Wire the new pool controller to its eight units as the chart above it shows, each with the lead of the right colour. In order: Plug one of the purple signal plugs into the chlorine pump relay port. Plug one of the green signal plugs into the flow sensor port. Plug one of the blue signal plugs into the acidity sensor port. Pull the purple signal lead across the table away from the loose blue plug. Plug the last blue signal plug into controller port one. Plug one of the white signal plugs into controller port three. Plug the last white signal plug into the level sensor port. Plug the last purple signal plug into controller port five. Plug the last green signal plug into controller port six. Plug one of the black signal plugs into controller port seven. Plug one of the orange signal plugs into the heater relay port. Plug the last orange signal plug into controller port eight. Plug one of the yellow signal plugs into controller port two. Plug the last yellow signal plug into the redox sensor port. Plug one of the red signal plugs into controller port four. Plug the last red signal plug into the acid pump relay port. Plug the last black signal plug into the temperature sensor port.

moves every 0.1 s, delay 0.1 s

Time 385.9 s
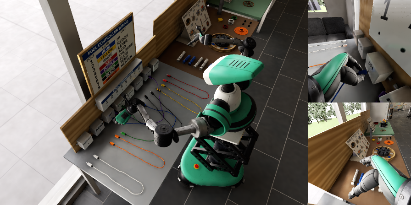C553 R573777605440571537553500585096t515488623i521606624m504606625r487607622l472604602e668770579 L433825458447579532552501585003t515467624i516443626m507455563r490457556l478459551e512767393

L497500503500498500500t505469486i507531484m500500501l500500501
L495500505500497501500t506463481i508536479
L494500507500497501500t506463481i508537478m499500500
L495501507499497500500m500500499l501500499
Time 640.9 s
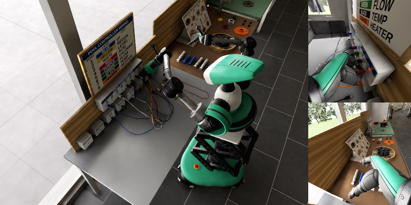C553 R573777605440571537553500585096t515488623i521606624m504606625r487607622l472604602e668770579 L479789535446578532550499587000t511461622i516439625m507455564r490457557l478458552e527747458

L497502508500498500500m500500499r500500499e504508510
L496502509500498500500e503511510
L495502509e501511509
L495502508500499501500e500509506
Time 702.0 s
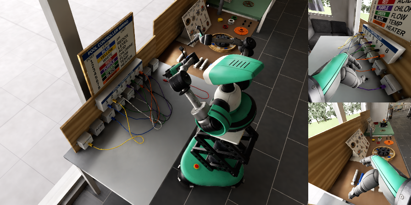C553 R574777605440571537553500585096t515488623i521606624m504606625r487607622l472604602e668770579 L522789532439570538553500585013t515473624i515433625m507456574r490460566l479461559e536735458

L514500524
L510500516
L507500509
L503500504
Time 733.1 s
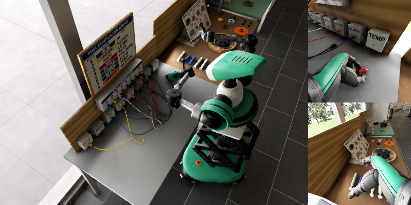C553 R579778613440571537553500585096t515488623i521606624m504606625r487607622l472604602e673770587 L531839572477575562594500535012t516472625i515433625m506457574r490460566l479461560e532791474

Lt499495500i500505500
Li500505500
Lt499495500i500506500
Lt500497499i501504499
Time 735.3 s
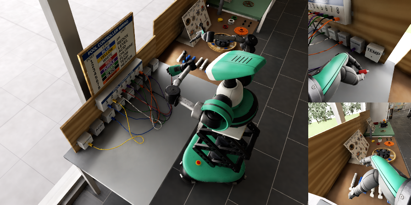C553 R578778613440571537553500585096t515488623i521606624m504606625r487607622l472604602e673770587 L531816570477575562594500535002t515465624i516441626m507455565r490458557l478459552e529779473

L505429494t501487495i502513495m500500499r500499499l500499499e506444495
L505430493t501489496i502512496m500500499e507454493
Re501499500 L501431489499499500500t502487496i502513496e509453488
L490443474499496500500t501492498i501508498e504451475
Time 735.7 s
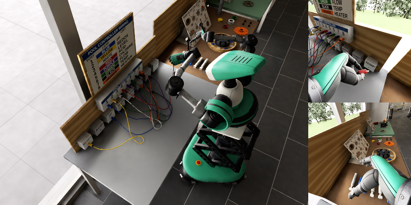C553 R578777613440571537553500585096t515488623i521606624m504606625r487607622l472604602e673770587 L533786568477575562594500534002t515465624i516441625m507455564r490457556l478458551e531757471

L479458458500493500500i501507498e497456461
L470478446500491500500i501508497l500501501e487473452
L465495440500490499500t501490497i501510497e485482447
L462504439500490499500t501488496i502511496e484490444
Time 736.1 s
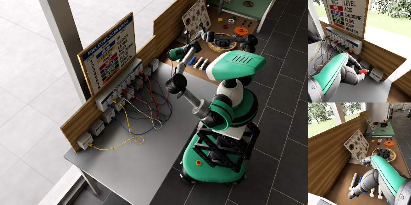C553 R579778613440571537553500585096t515488623i521606624m504606625r487607622l472604602e673770587 L526768552472575560591500542002t516465624i516441626m507455563r490457556l478458551e530740456

L463505439499490499500t501486496i502513496l501500499
L464506439499490499500t502485495i503514495
L463506440499490500500t502484494i503516494
L462506440499490500500
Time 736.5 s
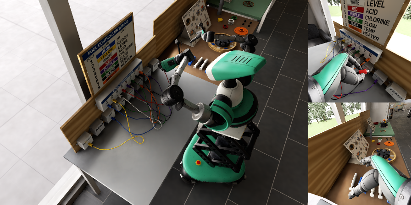C553 R578777613440571537553500585096t515488623i521606624m504606625r487607622l472604602e673770587 L510769526465575556584499554002t516465624i516441626m507455563r490457556l478459551e523739433

L463506440499490499500t502484495
L464506440499490499500
L464506440499489500500e505516450
L464505441500489500500
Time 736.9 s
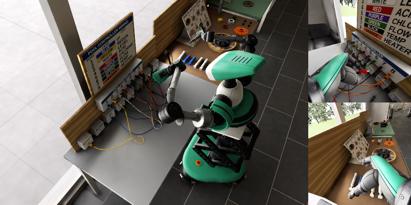C553 R578778613440571537553500585096t515488623i521606624m504606625r487607622l472604602e673770587 L494771500458575550576499565002t516465624i516441626m507455563r490457556l478459551e521745410

L464505442500490500500
L463506442499490500500
L463506442499490500500
L464508442500491500500
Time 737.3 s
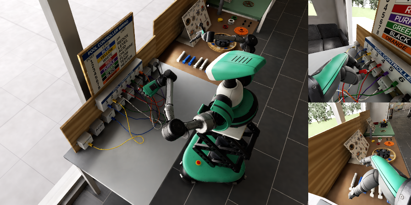C553 R578778613440571537553500585096t515488623i521606624m504606625r487607622l472604602e673770587 L478773475451575543565499576002t516465624i516441626m507455563r490457556l478459551e526754390

L464511443500491500500
L464516443500491500500
L465520445500492500500
L466525446500493500500
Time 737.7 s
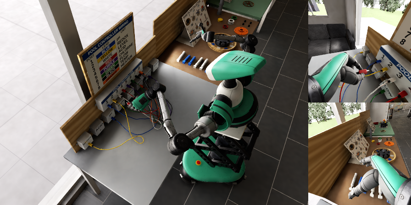C553 R578777613440571537553500585096t515488623i521606624m504606625r487607622l472604602e673770587 L462778449446576537555499584002t516465624i516441626m507455563r490457556l478459551e533765377

L466529448500494500500
L465536454500495500500
L465544464500495501500
L468553484
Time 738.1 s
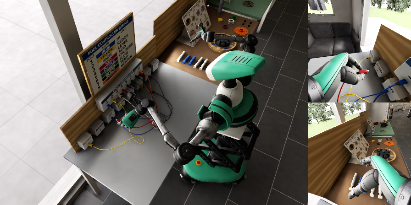C553 R578777613440571537553500585096t515488623i521606624m504606625r487607622l472604602e673770587 L447791427444576532547498588002t516465624i516441626m507455563r490457556l478459551e539774369

L471558502500498501500
L475556512e480496517
L479550515e479494521
L482540514
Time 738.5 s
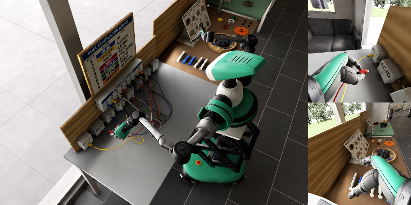C553 R578778613440571537553500585096t515488623i521606624m504606625r487607622l472604602e673770587 L435814424442576529544499590002t516465624i516441626m507455563r490457556l478459551e535774373

L484532513
L484520512
L485509512
L489503509
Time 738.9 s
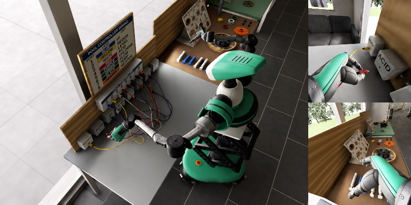C553 R578778613440571537553500585096t515488623i521606624m504606625r487607622l472604602e673770587 L427828429442576530544499590002t516465624i516441626m507455563r490457556l478459551e528773381

L495501505t502487495i502514495
L498499502t502491497i501509497r500500499
L498499501t501493498i500507498
Lr500500501l500500501
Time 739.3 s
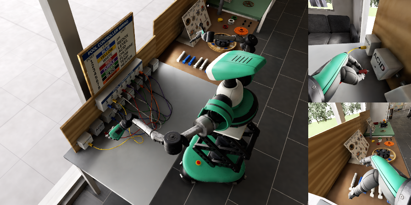C553 R578778613440571537553500585096t515488623i521606624m504606625r487607622l472604602e673770587 L424829432442576530545499590002t517465624i516441626m507455563r490457556l478459551e525773385

Lm500500501
hold
hold
L498496500500502500500
L496494500499504500500
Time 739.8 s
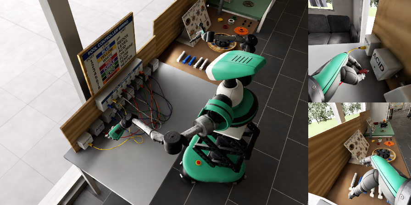C553 R578778613440571537553500585096t515488623i521606624m504606625r487607622l472604602e673770587 L424829432442576530545499590002t517465625i516441626m507455564r490457557l478459552e525773385

L495492500499505500500
L495492500499505500500
L496493500499504500500
L497495500
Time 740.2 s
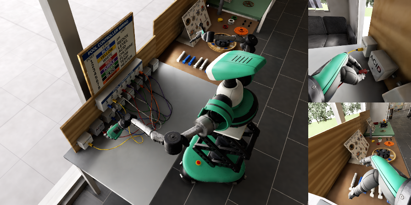C553 R578778613440571537553500585096t515488623i521606624m504606625r487607622l472604602e673770587 L422826432444576532550500586002t517465625i516441626m507455564r490457557l478459552e525773384

L498498500500501500500
hold
L500500500
hold
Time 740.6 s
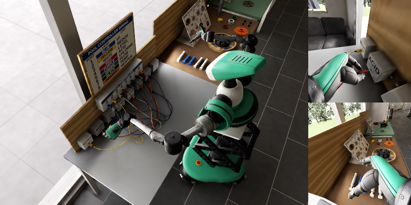C553 R578778613440571537553500585096t515488623i521606624m504606625r487607622l472604602e673770587 L421825432445577533552501585002t517465625i516441626m507455564r490457557l478459552e525772384

Lt499493498i501508497
hold
hold
L499499501499500499500
L498499501499500498500
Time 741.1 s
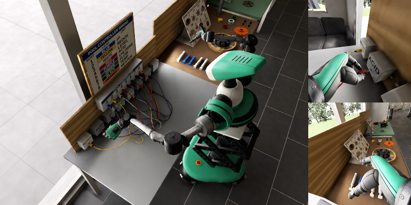C553 R578778613440571537553500585096t515488623i521606624m504606625r487607622l472604602e673770587 L421825432445577533552501585003t516465625i516441625m507455564r490457557l478459552e525772385

L498498501499500497500
L498499501
L498499502499501499500
L497500502
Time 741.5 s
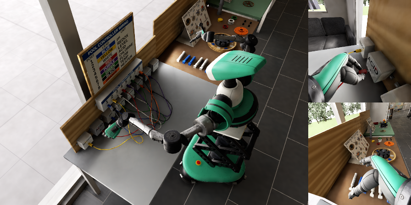C553 R578778613440571537553500585096t515488623i521606624m504606625r487607622l472604602e673770587 L420825433447579532552500585003t516465625i516441625m507455564r490457557l478459552e524772386

L496499502
L496500503500499500500
L497500503
L497500503500499500500
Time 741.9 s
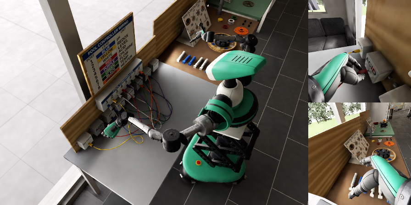C553 R578777613440571537553500585096t515488623i521606624m504606625r487607622l472604602e673770587 L418825434448579532552500585002t516465625i516441625m507455564r490457557l478459552e523772388

L497499502t500491497i501509497
Lt501489497i502511497m500500499r500500499
Lt502488496i502513496
L499500502500500501500t502486495i502514495
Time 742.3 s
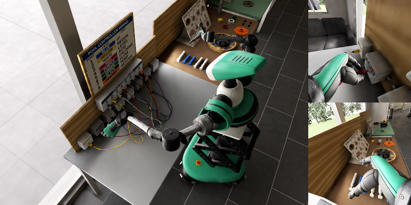C553 R579777613440571537553500585096t515488623i521606624m504606625r487607622l472604602e673770587 L418825434448579531551500586002t515465624i516441625m507455564r490457557l478459552e523772389

Lt503485495i503516494l500500499
hold
Lt503485495i503516494
L498499503500500500500
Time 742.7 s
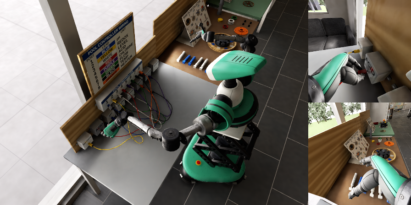C553 R579777613440571537553500585096t515488623i521606624m504606625r487607622l472604602e673770587 L418825434447579531551501586002t515465624i516441625m507455563r490457556l478459551e523772389

L498499504
L498500504500499500500
L498500504e497497505
Le498496504
